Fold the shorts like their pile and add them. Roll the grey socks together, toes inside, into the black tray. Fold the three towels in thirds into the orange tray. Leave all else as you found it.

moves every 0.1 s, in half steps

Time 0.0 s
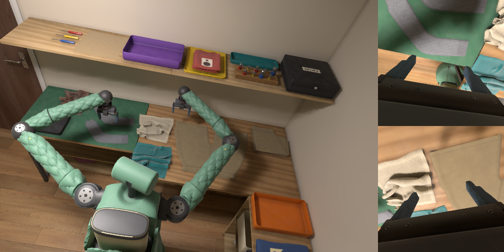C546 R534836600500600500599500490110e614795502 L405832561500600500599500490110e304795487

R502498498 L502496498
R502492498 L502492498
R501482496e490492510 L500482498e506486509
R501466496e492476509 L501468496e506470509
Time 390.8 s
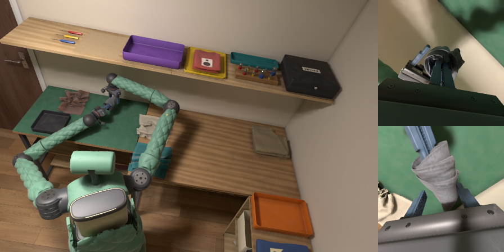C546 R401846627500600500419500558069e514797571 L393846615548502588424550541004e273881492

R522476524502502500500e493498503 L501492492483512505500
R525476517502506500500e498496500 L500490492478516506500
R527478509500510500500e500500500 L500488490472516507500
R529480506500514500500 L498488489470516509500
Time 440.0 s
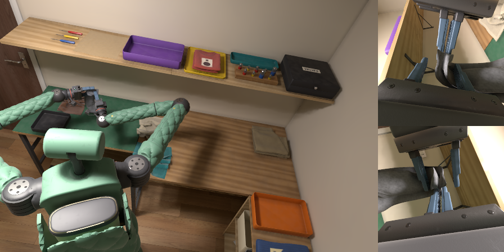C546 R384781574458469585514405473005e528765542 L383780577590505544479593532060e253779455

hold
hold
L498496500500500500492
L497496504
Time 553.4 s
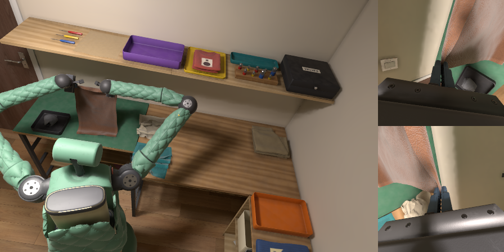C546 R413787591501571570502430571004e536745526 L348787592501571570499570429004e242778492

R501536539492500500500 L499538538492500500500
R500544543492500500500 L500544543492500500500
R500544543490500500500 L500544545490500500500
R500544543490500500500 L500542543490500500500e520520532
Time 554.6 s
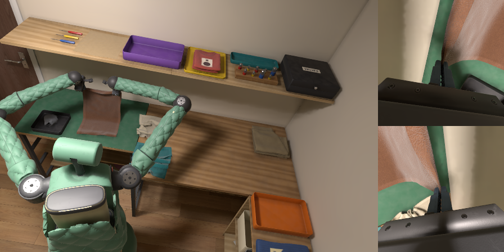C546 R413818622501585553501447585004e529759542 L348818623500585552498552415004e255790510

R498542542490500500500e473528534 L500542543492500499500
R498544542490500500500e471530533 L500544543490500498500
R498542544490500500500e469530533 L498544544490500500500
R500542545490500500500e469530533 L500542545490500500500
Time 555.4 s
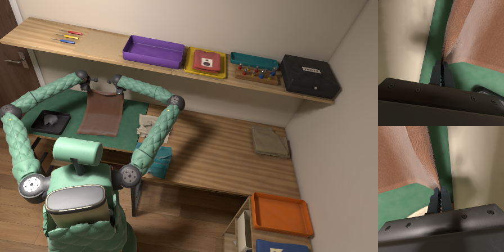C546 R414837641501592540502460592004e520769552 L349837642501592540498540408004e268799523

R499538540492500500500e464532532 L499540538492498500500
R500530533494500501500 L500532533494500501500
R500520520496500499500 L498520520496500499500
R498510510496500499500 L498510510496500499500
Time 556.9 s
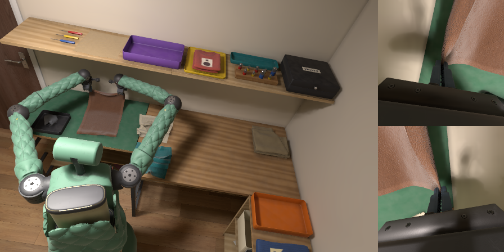C546 R413846650500594534502466594004e515775557 L349845651500594534498534406004e276804528

R497480481502500500500 L497480483502500500500
R498466469506500499500 L498466469506500499500
R500454457508500500500 L496454457508500500500
R498444445508500500500e513478484 L496444446508500500500
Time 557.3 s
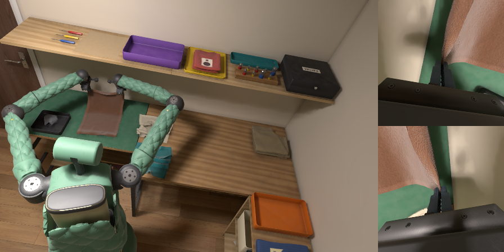C546 R413838643500592539502461592004e519771554 L348838644500592539498539408004e270801524

R497438440508500500500e512472482 L499440443508500500500
R497436438510500500500e514474480 L499436439508500500500
R499438439510502500500e514478482 L497438440508502500500
R499438439508502500500e512478482 L497438440510502500500
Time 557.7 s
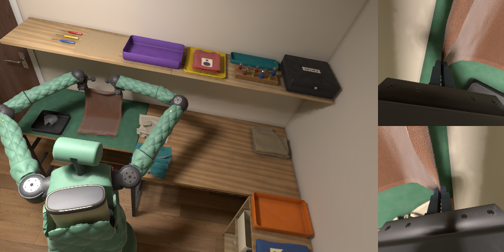C546 R413827631501589545502455589004e525764547 L348827632501590544498544410004e261795517

R497438440508500500500e510476481 L497438440510500500500e471478470
R497438438511500498500 L497438438511500498500e471480470
R498436436513502498500 L497436438511502498500e473482471
R496438436510502500500 L495440438510502500500
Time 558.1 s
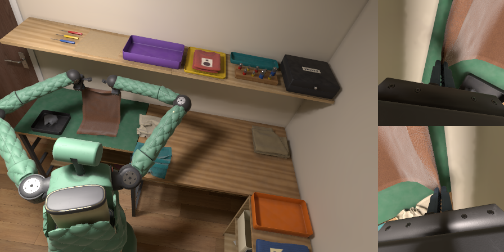C546 R413812617502585552503447585004e529758541 L348812618502585552497552415004e254789509

R497440438510500500500 L497440440510500500500
R497440438510500500500 L499440441510500500500
R497440438510502500500e504472480 L497440440512500500500
R497438438513502498500e502468478 L497438440512502500500
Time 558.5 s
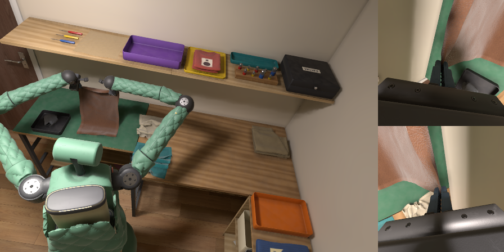C546 R413801605501582558503442582004e532752535 L348801607501581558497558419004e248784502

R498434435514502499500e502470476 L497436438513502498500
R498434436513502498500e502474478 L497434438513502498500
R500430437513500498500e500470476 L497430440513502498500
R499430439513500498500e499470475 L499430443512502500500
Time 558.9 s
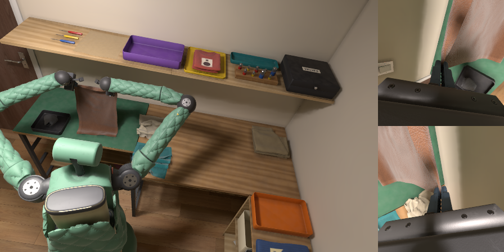C546 R413785590503575566503433575004e534745527 L347785593503575566497566425004e243779494

R499432439512502500500e496470477 L499432441512500500500
R498432436514502501500e497470475 L499432439514500499500
R498434436514502499500 L499436441514502499500
R498440436513502498500 L497440440512502500500
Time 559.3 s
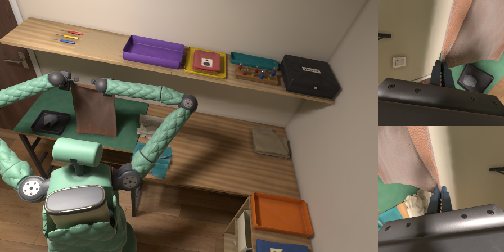C546 R412771577504568573504426568004e535738520 L347772580504568573496574432004e239774486

R498446436513502498500 L497446440512502500500
R498452436512502500500e495472475 L497452440514502499500e482488464
R498460436512502500500e493472474 L497460440513502498500
R496468434510502500500e490474478 L496468436508502500500
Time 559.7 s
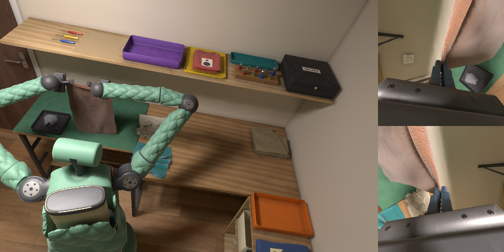C546 R412762563505561579504421561004e535732513 L346762567506561579496579439004e236770478

R496478432506502499500e489476482 L496478436506502501500
R495484430e487478483 L495486438502502500500
R495486428500502500500e487478483 L494486436
R496488426498502500500e485476481 L494486432498502500500
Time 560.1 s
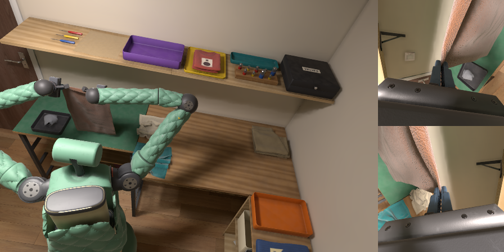C546 R411759548506560580505420560004e533726508 L345759553506560580495580440004e232769470

R497488428498502500500e485476481 L494490434
R496492432498504500500 L495492438498502502500
R497494440496504501500 L496494444496504501500
R497502449494502501500 L497500453494502501500
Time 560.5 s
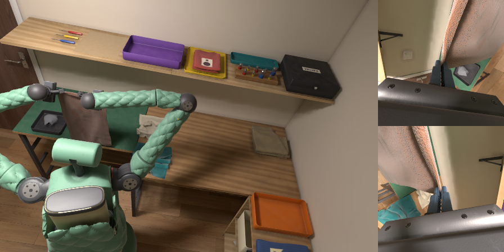C546 R410758534508562578506422562004e531721503 L343758540508562578494578438004e229769463

R498510455494500501500 L498508457494500501500
R499518463492500500500e491492496 L501518464492500500500
R499524471491500502500 L500524469492500500500
R501528482492500500500 L499528482492500500500
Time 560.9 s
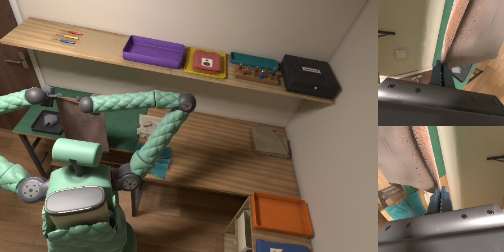C546 R409763527507567574507425566004e529719501 L343763533507566574494575434004e227770460

R503532493494500501500 L501530494494502501500
R502534500496502501500 L504532501496502501500
R502530500496500501500 L504530501496500501500
R502520498 L502520498e500506502
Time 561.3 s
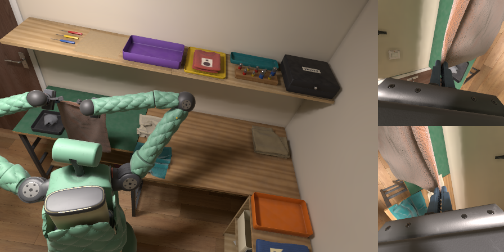C546 R408770527507569572507428569004e529720504 L343770534507569572493572431004e226773461

R504512499 L502512498
hold
hold
L502498498
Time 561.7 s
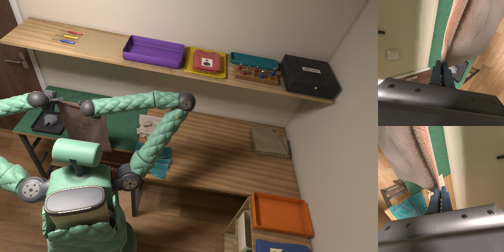C546 R409771527507569572507428569004e529721505 L343771533507569572493572431004e226773460

hold
R502498498
L502496498
R505498497 L504496499
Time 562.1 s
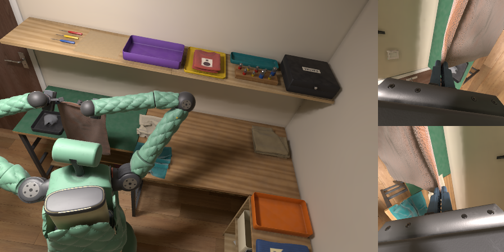C546 R409771527507569572507428569004e529721505 L343771534507569572493572431004e226773460

R506500499 L506496499
hold
hold
hold
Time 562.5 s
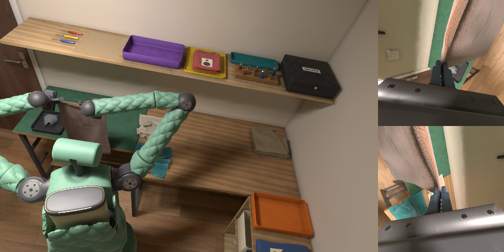C546 R409771527507569572507428569004e529721505 L343771534507569572493572431004e226773461

hold
hold
hold
hold
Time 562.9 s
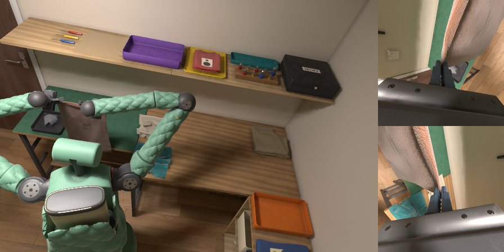C546 R409771527507569572507428569004e529721505 L343771534507569572493572431004e226773461

hold
hold
hold
hold
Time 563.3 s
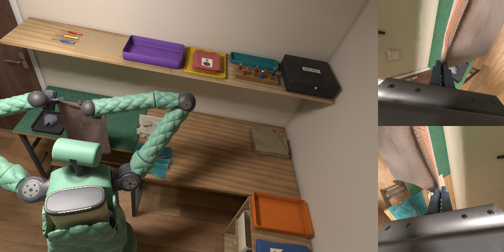C546 R409771527507569572507428569004e529721505 L343771534507569572493572431004e226773461

hold
hold
hold
hold
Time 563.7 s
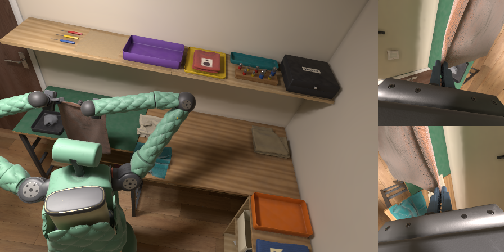C546 R409771527507569572507428569004e529721505 L343771534507569572493572431004e226773461

hold
hold
hold
hold
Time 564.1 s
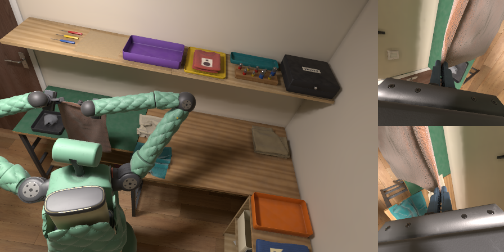C546 R409771527507569572507428569004e529721505 L343771534507569572493572431004e226773461

hold
hold
R504498503 L504498503
R504498509 L504498511
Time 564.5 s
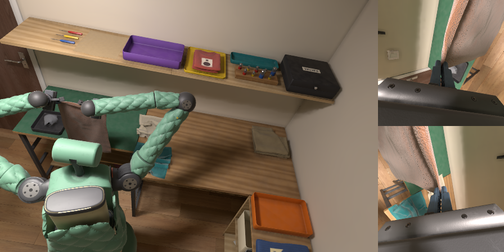C546 R409771528507569572507428569004e529721505 L343771534507569572493572431004e226773461

R504500523e502508513 L506500523
R506502534e503512515 L506502534
R508502542 L506502544
R509504549 L507504548
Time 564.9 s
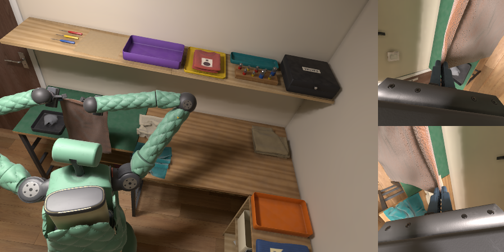C546 R410772536507570572507428569004e531724507 L344772543508570571493572431004e228773465

R507506550 L507504548
R507506548 L507506548
R508508546e504520521 L507506548e513506529
R507508548e505520519 L507508548
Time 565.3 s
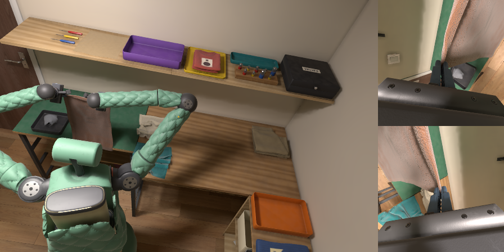C546 R411774548507569572507428569004e533729512 L346774554507570571493572431004e230774471

R507508548 L508508546
R507510548498502500500 L505510548
R506512546496502501500 L505512548496500501500
R506514546494500501500 L505514548494500501500
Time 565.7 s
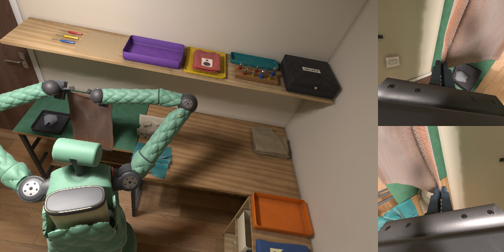C546 R412777559507571570508430571004e534733516 L347777565507571570493570429004e233776478

R508514544494500501500e502522523 L506514544494500501500
R506514544494500501500e502522523 L508514544494500501500
R504516543494500501500e500524524 L506516544494500501500
R506520546494500501500e500524524 L504518543494500501500
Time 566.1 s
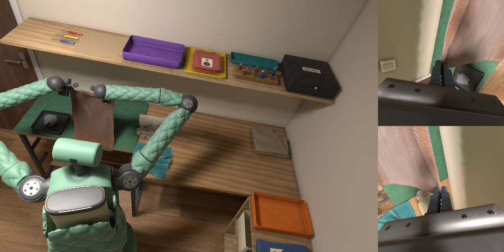C546 R414782569507575566508433574004e535738520 L348782576507575566492567426004e237777484

R506520546494500501500 L506520546494500501500
R506520544494500501500 L506520546494500501500e520508532
R506522544494500501500 L506524546494500501500e520508532
R504524543494500501500 L504522542494500501500
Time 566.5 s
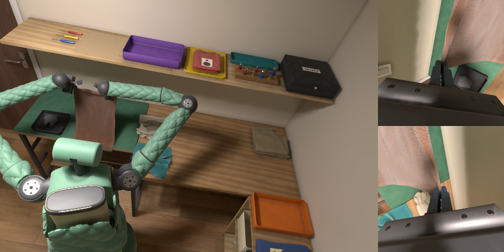C546 R415787580507578562508437577004e536742524 L349787586506578562492563423004e241778490

R502524543493500503500 L502524541494500501500
R504526543492500500500 L504526543494500501500
R506528544492500500500 L504528545492500500500
R504530543494500501500e492520523 L504528543494500501500
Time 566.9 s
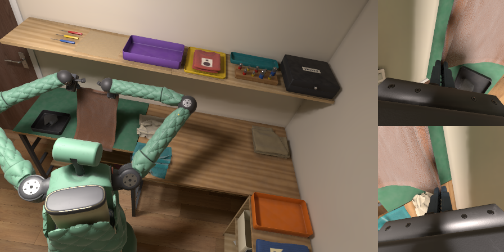C546 R416794590506581558508442581004e535747528 L350794596506581558492558419004e245781497

R504530543494500501500 L504530543494500501500
R504530542494500501500 L504532542494500501500
R502532541494500501500 L504532542494500501500e524518533
R504534543494500501500 L502534543494500501500e526518533
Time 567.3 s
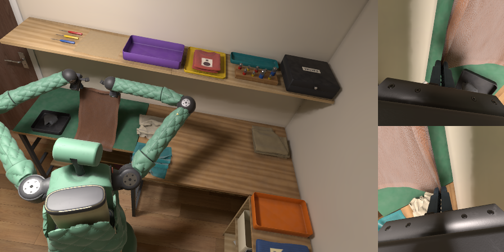C546 R417802600506584554509446584004e535751532 L351801607505584554491554416004e249784503

R504534542494500501500 L502534541494500501500e526520533
R504536542494500501500 L504538542494500501500e526522533
R502538541494500501500 L502538541494500501500
R502538541494500501500 L502538541494500501500
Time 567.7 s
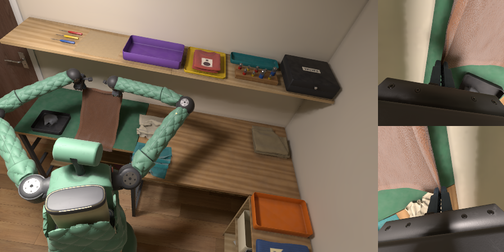C546 R418810610505587549509450586004e533756536 L352810616505587550491550414004e254787509

R502540541494500501500e480524529 L502540541492500500500
R502540541492500500500e481522527 L504542542492500500500
R502542541492500500500e480524529 L502542541494500501500
R503542539494500501500e480528531 L502542541494500501500
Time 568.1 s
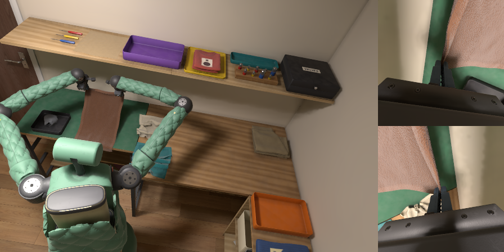C546 R419820620504590544509456589004e531760541 L353820626504589544491545411004e260791515

R502546541494500501500e480530531 L502546541494500501500
R504546542494500501500e476530532 L502546541494500501500
R502548541494500501500e476530532 L502546541494500501500
R505548540494500501500e476532532 L503548539494500501500
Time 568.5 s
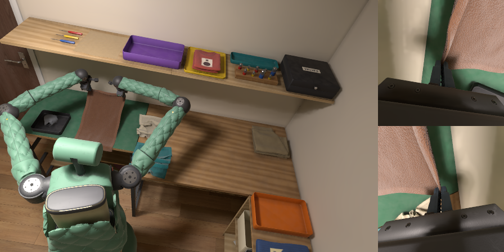C546 R420831629504592540509460591004e528765545 L354831636504592540490540409004e266796521

R503548539494500501500e474532532 L505550538494500501500
R503548537494500501500e474534532 L503548537494500501500
R502544535494500501500e474532530 L502544535494498501500
R503538529496500501500e474528528 L501538529
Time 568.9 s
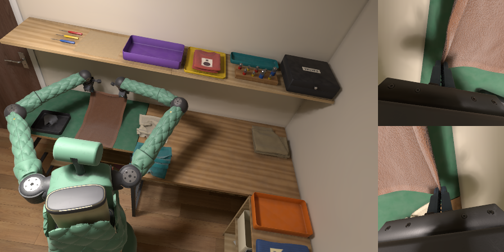C546 R421842638503594535510465593004e525771550 L355842645503594535490535407004e273801526

R501526518496500499500 L503528519498500500500
R500514508498500500500 L498514510498500500500
R500502502 L498504502
R500498500
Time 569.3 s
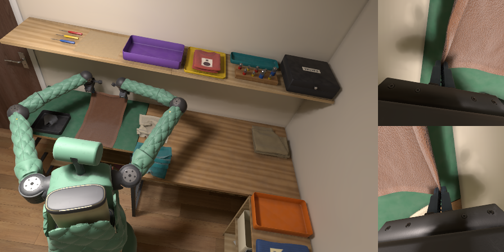C546 R421846640503594534510466593004e524773552 L355846647503594534491535407004e275803528

L500496498
hold
hold
hold
R497494495 L496496497498500500500
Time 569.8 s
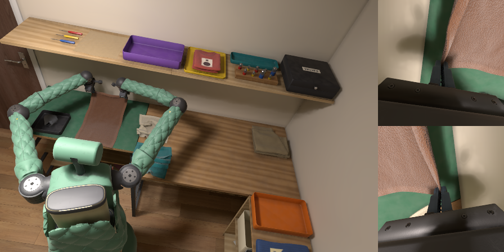C546 R421846641503594534510466593004e524773552 L355846647503594534490535407004e276803528

R495494495 L495496495
hold
R498496498
hold
hold
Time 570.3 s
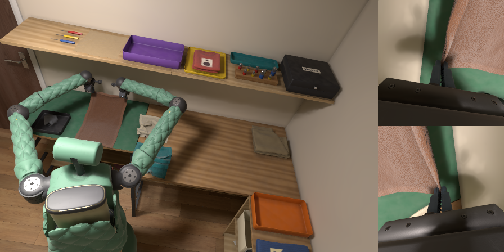C546 R421846640503594534510466593004e524773552 L355846647503594534490534406004e275804528

hold
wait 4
R499496504 L499496504
R500496510 L500496512
R502498521 L500498520
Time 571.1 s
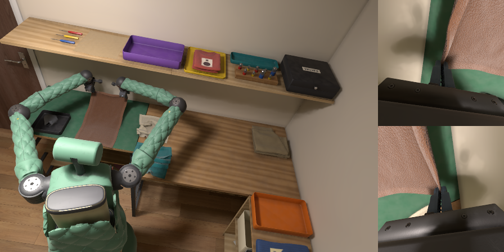C546 R421845642503594534510466593004e523773552 L355846649503594534490534406004e277804529

R501500527 L501500527
R501500529 L501502527
R501502525 L501502525
R501504516 L501504518
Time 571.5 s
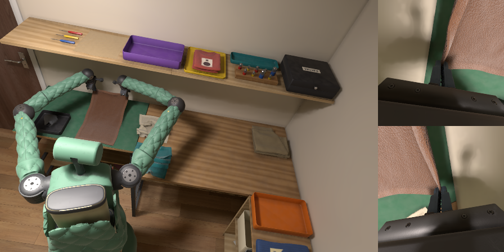C546 R422847649503594534510466593004e521775554 L356847655503594533491534406004e282805532

R500506510 L500506510
R500506502e481508513 L498508500e517510509
R500510492 L498510491
R498514479 L498514479
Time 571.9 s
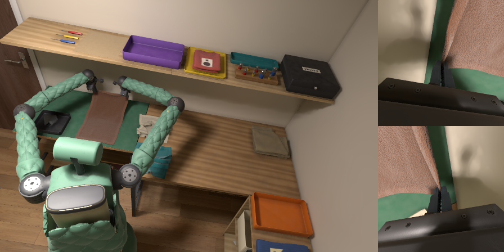C546 R422849649503594534510466593004e520775555 L356849655503594534491534406004e282805532

R498520469 L497520471
R494514464 L494516464
R493506460498500500500 L493506460
R494502454e498502502 L494500454
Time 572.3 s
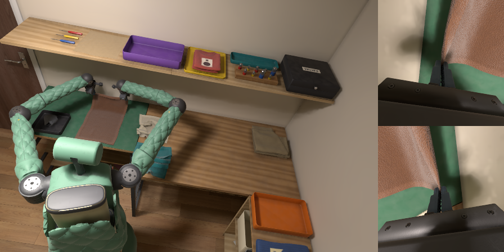C546 R421853642503594534510466593004e523776554 L355853649503594534490534406004e276807529

R495500450 L493500450
R495498450 L495500450e480506488
R495500450 L495500452e478504486
R495502452 L495502452
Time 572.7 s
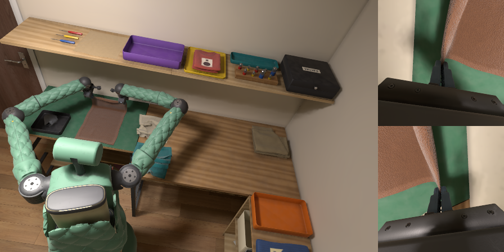C546 R420854631503594534510466593004e526775551 L354853637503594534491534407004e269807524

R494502456498500500500 L494504454
R494506458 L494508456496500499500
R494508458496500501500 L494508458
R496512458e497506504 L495510460
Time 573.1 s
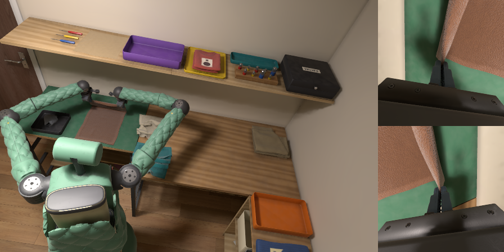C546 R419856622503595532510467594004e528775550 L353856628504594533491533406004e263808520

R496514458 L496512458498500502500
R493512460498500500500 L496514458496500501500
R494516458496500499500 L493518460e491510494
R495520460 L493520462
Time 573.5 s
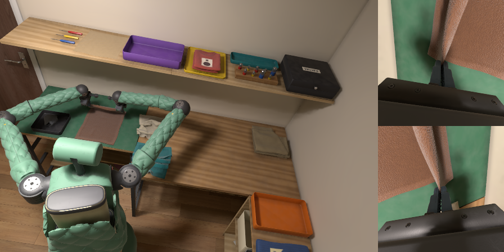C546 R418860613503595531510469595004e530776549 L352860620503595531491532406004e258809517

R495522462496500499500 L495520462498500500500
R495522462 L497522463496500499500
R497524463498500502500e493510507 L494524464
R496526465498500502500 L494528464496500501500
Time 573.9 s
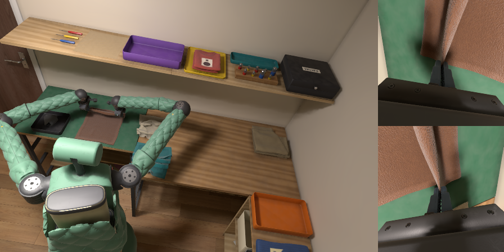C546 R417866606503595530510470595004e530777550 L351866613503595530491530405004e254811514

R496526465 L496530465
R496528467496500499500 L496530467
R496532469 L496530467498502500500e493518495
R495530473 L495528471496500499500e496516497
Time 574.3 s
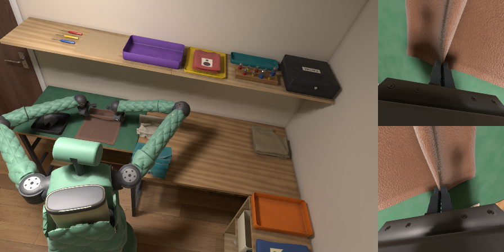C546 R416872600503596528510472595004e530779550 L350872606503596529490529405004e251815511

R497524475498500500500 L496526477e496516497
R497518481 L497520483498500500500
R498508489 L498508489
hold
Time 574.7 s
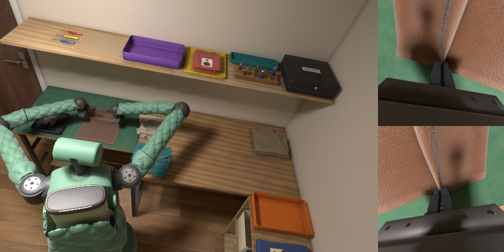C546 R416876596503596527510472596004e530781551 L350876603503596527490528404004e250816510

hold
hold
R500498492502500500500 L497498493502500500500
R500498488 L496498489
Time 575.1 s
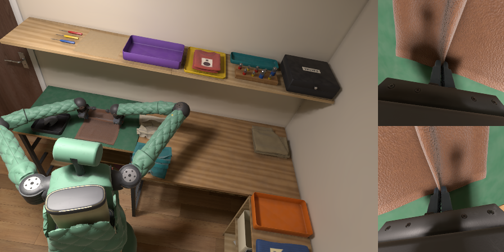C546 R416877595503596528510472595004e530782551 L350877602503596528490528405004e249816509

R501498486504500501500 L496498487504500499500
R500498490504500499500 L496498487504500499500
R500498492
hold
